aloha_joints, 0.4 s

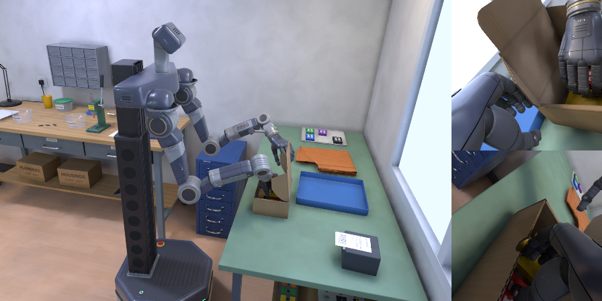R joints 4 24 -7 87 40 -89 -83, 513 -90 33, 30 1 -95, 5 100 3, 44, tips 15 17 124, 21 75 125, 4 76 125, -12 77 122, -28 79 110. L joints -3 31 6 84 47 -80 -53, 568 52 122, 21 -33 -92, -49 78 -39, 33, tips 15 -23 125, 21 -72 126, 4 -71 126, -13 -72 122, -28 -74 109. Torso joints 549. Base. Camera 405 -1384 816, -6 91 -41, 100 8 3
[-0.058, 0.543, 0.102, 1.474, 0.812, -1.400, -0.930, 0.35, 0.015, -0.023, 0.125, 0.021, -0.072, 0.126, 0.004, -0.071, 0.126, -0.013, -0.072, 0.122, -0.028, -0.074, 0.109, 0.077, 0.422, -0.117, 1.512, 0.690, -1.550, -1.456, 0.45, 0.015, 0.017, 0.124, 0.021, 0.075, 0.125, 0.004, 0.076, 0.125, -0.012, 0.077, 0.122, -0.028, 0.079, 0.110, 0.549, 0.000, 0.000, 0.000]

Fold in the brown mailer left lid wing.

[-0.204, 0.320, 0.102, 1.710, 0.657, -1.071, -0.674, 0.44, 0.015, -0.019, 0.125, 0.022, -0.077, 0.125, 0.004, -0.075, 0.126, -0.013, -0.076, 0.122, -0.028, -0.078, 0.109, 0.076, 0.418, -0.120, 1.497, 0.676, -1.539, -1.458, 0.48, 0.016, 0.017, 0.125, 0.022, 0.079, 0.125, 0.004, 0.077, 0.125, -0.012, 0.077, 0.122, -0.028, 0.079, 0.110, 0.549, 0.000, 0.000, 0.000]
